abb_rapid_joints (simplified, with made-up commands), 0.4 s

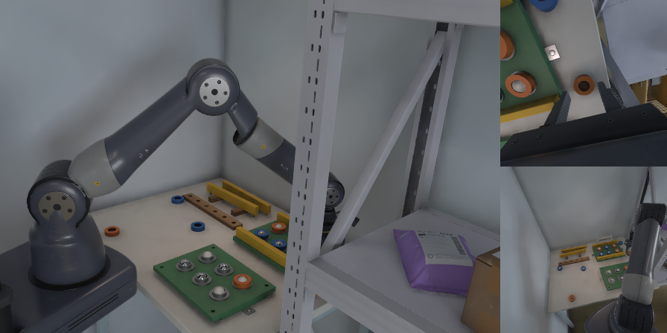R joints 49 58 69 0 53 -31, 418 -411 841, 0 0 -100, -31 -95 0, 52. Torso joints 515. Base. Camera -501 -753 1481, 81 47 -36, 52 -85 5
MoveAbsJ [48.9,57.8,68.7,0.0,53.4,-30.5], v10, fine, tool0;
g_MoveTo 51.6;
Set_torso [514.6];
Set_base [0.0,0.0,0.0];

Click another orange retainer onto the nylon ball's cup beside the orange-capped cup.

MoveAbsJ [48.9,60.8,68.2,0.0,51.0,-30.5], v80, fine, tool0;
Set_base [-0.2,0.1,0.0];
